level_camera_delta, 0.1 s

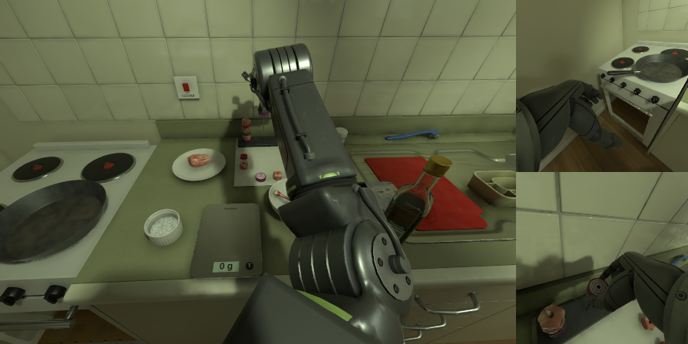R 27 340 790, -28 91 29, 72 0 70, 20, tips 13 17 104, 12 60 105, 6 38 53, -8 36 47, -18 35 43. L -500 288 -119, 17 88 44, 93 0 -37, 72, tips 13 3 104, 18 -82 105, 4 -82 105, -11 -82 102, -23 -83 89. Base. Head -58 40. Camera 499, 0 64 77, 100 0 0

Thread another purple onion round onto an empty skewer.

R499518500500500500485t501512498i502488498m500500500r500499500l501499501 L500500500500500500500i500500500m500499500l500500500 B500500500 E500500
